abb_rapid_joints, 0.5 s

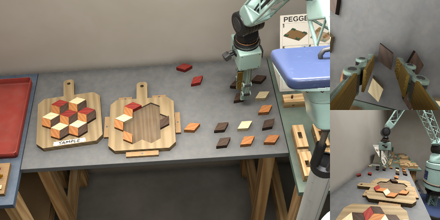R joints -23 34 112 0 33 105, 675 270 855, 0 0 -100, 99 15 0, 46. Torso joints 23. Base. Camera -634 521 2285, 65 3 -76, -3 -100 -6
MoveAbsJ [-22.8,34.5,112.3,-0.2,33.4,104.6], vmax, fine, tool0;
g_MoveTo 46.4;
Set_torso [23.2];
Set_base [0.0,0.0,0.0];

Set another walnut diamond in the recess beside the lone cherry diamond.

MoveAbsJ [-22.8,35.8,112.6,-0.2,31.7,104.6], vmax, fine, tool0;
Set_base [0.0,0.2,0.0];
